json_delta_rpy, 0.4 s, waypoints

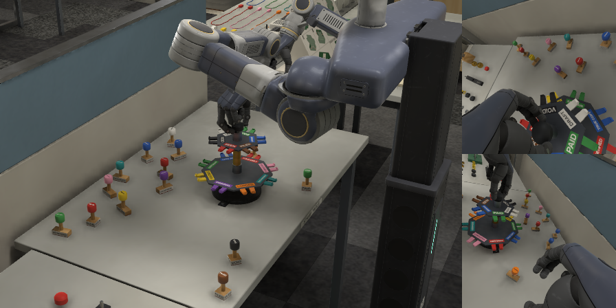R 404 -370 225, -20 17 -97, 65 76 1, 42, tips 15 18 124, 23 76 126, 6 75 126, -10 40 66, -21 39 60. L 383 -69 207, -14 -18 -97, -59 -78 23, 28, tips 15 -25 124, 23 -69 125, 6 -69 124, -10 -41 64, -22 -39 58. Base. Camera -366 1414 1005, 41 -78 -47, -89 -46 1

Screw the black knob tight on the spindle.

{"right": {"position": {"x": 0.2, "y": 0.3, "z": 0.1}, "grip": 0.45, "thumb": {"thumb_x": 0.1, "thumb_y": -0.8, "thumb_z": 0.0}, "index": {"index_x": -0.2, "index_y": 0.5, "index_z": -0.1}, "middle": {"middle_x": -0.1, "middle_y": 0.3, "middle_z": -0.1}, "little": {"little_x": 0.3, "little_y": 0.0, "little_z": 0.1}}, "left": {"position": {"x": 1.2, "y": 0.3, "z": 0.1}, "rotation": {"roll": 0.0, "pitch": 0.0, "yaw": -29.4}, "grip": 0.12, "thumb": {"thumb_x": 1.9, "thumb_y": -23.5, "thumb_z": -7.1}, "index": {"index_x": -1.1, "index_y": 12.1, "index_z": -3.0}, "middle": {"middle_x": -0.6, "middle_y": 9.5, "middle_z": -2.9}, "ring": {"ring_x": 0.0, "ring_y": 0.0, "ring_z": -3.9}, "little": {"little_x": 0.9, "little_y": -0.5, "little_z": -3.6}}, "base": {"forward": -0.2, "left": -0.1, "turn_left": 0.0}}
